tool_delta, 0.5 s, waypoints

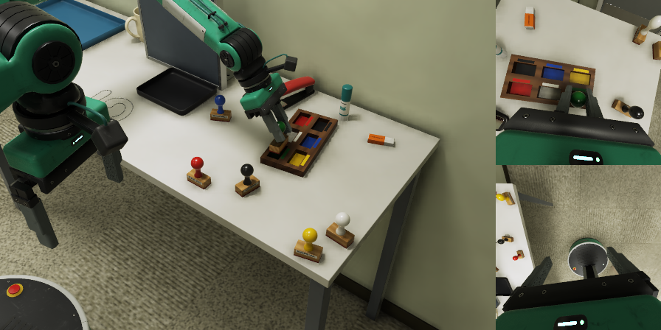R -206 437 424, 0 100 0, -45 0 -89, 110. L 69 700 893, 44 86 -24, -48 0 -88, 26. Camera 774, -1 67 75, 100 1 0

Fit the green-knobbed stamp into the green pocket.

R500500500500500500500 L495504506499500499474
